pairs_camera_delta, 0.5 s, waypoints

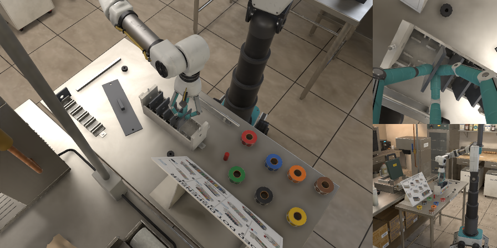R -6 -32 1007, -7 54 84, -76 -57 30, 2, tips 0 -10 199, 5 4 199, -5 4 199. Base. Camera 998, 1 -48 -88

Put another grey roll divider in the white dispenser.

position x=-2 y=+2 z=+9 rotation rx=-0.9 ry=+2.1 rz=-0.1 grip=-2 thumb thumb_x=+0 thumb_y=+9 thumb_z=-4 index index_x=-8 index_y=-7 index_z=-4 middle middle_x=+8 middle_y=-6 middle_z=-4
